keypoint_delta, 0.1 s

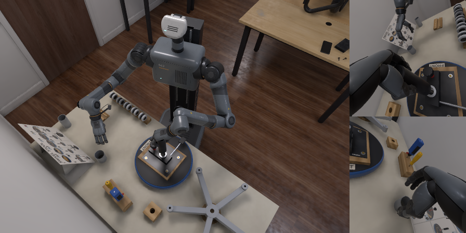R -441 1311 692, 0 100 0, 19 0 -98, 58, tips 16 9 123, 27 84 125, 6 85 125, -16 84 121. L -84 1215 613, -1 100 -3, 100 1 -3, 38, tips 17 -20 123, 26 -73 125, 6 -76 125, -14 -67 121. Base. Camera 1516, -1 84 54, 100 1 0

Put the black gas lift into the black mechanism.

R499501498502499497500500505t500500500i500501500m500500499r500500500 L500520499487500503519501503t506451477i497531488m500519494r500500500 B500500500
